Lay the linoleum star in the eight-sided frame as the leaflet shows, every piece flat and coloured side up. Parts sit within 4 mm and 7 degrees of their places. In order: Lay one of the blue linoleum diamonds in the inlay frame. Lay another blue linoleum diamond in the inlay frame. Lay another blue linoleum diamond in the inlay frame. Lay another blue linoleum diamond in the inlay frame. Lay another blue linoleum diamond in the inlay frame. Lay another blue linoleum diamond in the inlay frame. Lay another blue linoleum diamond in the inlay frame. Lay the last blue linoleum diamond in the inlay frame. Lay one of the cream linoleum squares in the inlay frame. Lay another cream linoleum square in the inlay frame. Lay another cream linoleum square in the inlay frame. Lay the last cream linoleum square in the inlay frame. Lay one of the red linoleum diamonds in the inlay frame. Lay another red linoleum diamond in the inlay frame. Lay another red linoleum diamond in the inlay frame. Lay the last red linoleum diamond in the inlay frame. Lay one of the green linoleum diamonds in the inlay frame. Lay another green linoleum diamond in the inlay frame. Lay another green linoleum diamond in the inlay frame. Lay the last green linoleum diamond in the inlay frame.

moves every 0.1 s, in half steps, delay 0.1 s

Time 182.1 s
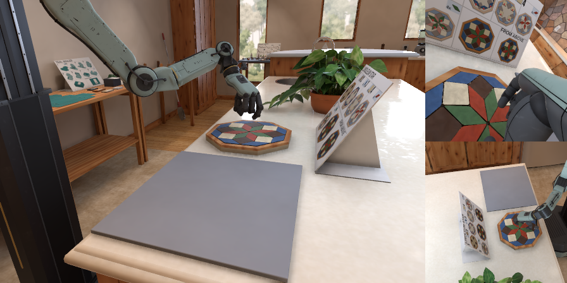C522 R529575508501600501559500420038t519517639i520595640m508552589r487549579e436538486

R433456473499478502500t503490505i500509504
R431454472499476502500t502488502i500511501
R436458475499476502500t501488500i500513500
R447466480499476502500t501487500i500512500
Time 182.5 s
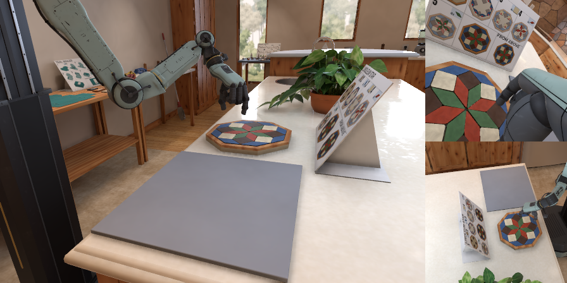C522 R515565502501600500572500431057t522504649i520608650m508552589r487549580e424546480

R464476487499480502500t498489499i500509499
R480486491499488502500t497491498i500508498
hold
R498500499i500503499
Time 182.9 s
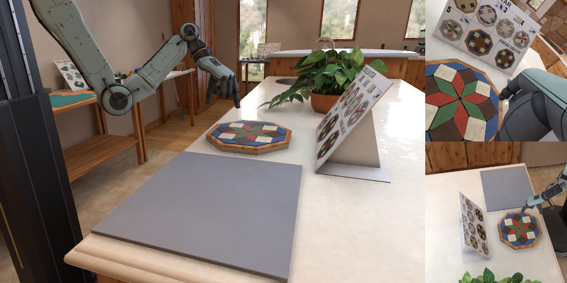C522 R506559499500600500581500442079t520489648i520622649m508552589r487549580e417549475

Rt500499500
hold
R500500500500498500500
hold
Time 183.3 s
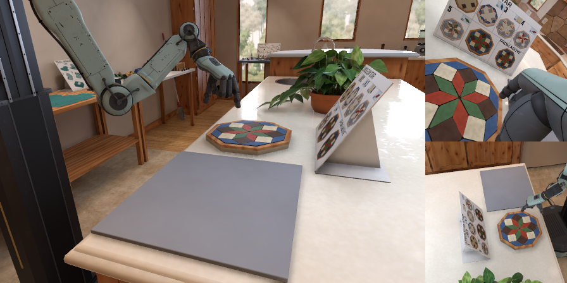C522 R506559499500600500582500442083t519487647i519625648m508552589r487549580e417549475

hold
hold
hold
hold
